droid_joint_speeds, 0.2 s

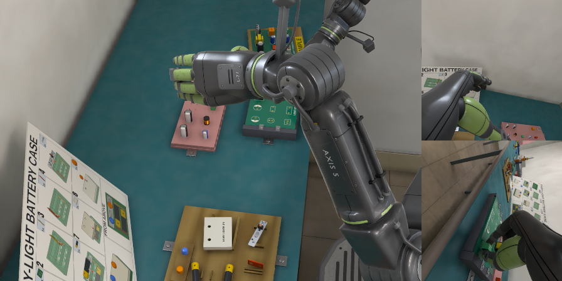R joints 78 76 -120 132 3 -15 10, 371 -184 42, 65 4 -76, 1 100 6, 3, tips 15 33 125, 16 58 126, 6 45 62, -10 43 56, -22 42 51. L joints 62 64 -10 108 90 -81 71, 467 282 463, 22 -81 -55, -96 -27 1, 96, tips 15 12 123, 21 -106 124, 4 -106 125, -13 -107 122, -28 -104 102. Torso joints 409. Base. Camera 310 992 1022, 17 -69 -71, -98 -19 -5

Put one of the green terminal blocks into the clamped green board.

[0.06, 0.01, -0.04, 0.02, 0.06, 0.00, -0.04, 0.90, -0.001, -0.033, 0.001, -0.004, 0.041, -0.002, 0.000, 0.000, 0.005, 0.000, -0.003, 0.006, 0.000, 0.000, 0.000, 0.00, 0.00, 0.00, 0.00, 0.00, 0.00, 0.00, 0.00, 0.000, 0.000, 0.000, 0.000, 0.000, 0.000, 0.000, 0.000, 0.000, 0.000, 0.000, 0.000, 0.000, 0.000, 0.000, 0.000, 0.000, 0.000, 0.00]
